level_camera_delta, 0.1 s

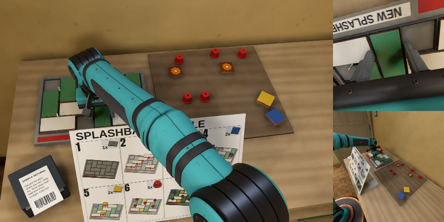R -155 846 593, 7 100 1, -99 7 -15, 57. Base. Camera 884, 5 81 59, 100 -6 0

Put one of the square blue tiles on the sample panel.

R500492501500500500507 B500500500
